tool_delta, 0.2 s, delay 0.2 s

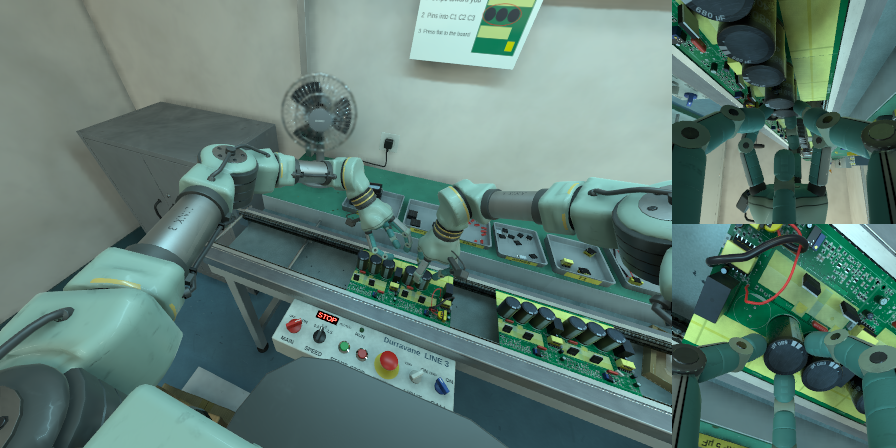R 253 549 402, -3 100 -1, -95 -3 32, 32, tips 0 -24 145, 22 14 147, -19 11 146. L 175 502 445, 59 73 -36, 15 34 93, 35, tips 0 26 147, 22 -13 146, -22 -13 147. Base. Head 22 42. Camera 671, 2 68 73, 100 -3 0

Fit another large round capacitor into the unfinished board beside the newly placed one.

R501501477500500500499t500500500i499499499m497501500 L500499500500500500501t500500500i500500500m500500500 B500500500 E500500
